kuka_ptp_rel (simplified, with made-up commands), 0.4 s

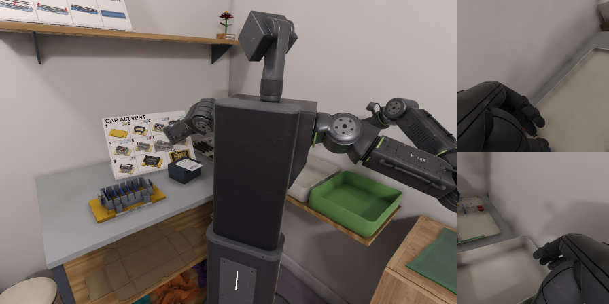R joints -40 67 65 141 105 -72 35, 324 -268 286, -11 51 -85, 98 18 -2, 81, tips 13 -10 103, 18 89 104, 3 90 105, -11 90 102, -24 88 86. L joints 38 52 -28 80 85 -60 -34, 593 333 111, 11 -14 -98, -78 60 -18, 11, tips 12 -27 105, 20 -52 106, 6 -51 105, -8 -34 55, -18 -33 50. Torso joints 716. Base. Camera -634 -131 578, 86 32 -40, 36 -93 4

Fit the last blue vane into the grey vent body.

R: PTP_REL {A1 0.04, A2 -0.16, A3 0.17, A4 0.19, A5 0.05, A6 -0.14, A7 0.08}
L: PTP_REL {A1 5.59, A2 -6.95, A3 -2.54, A4 -16.51, A5 -6.14, A6 3.54, A7 -2.73}
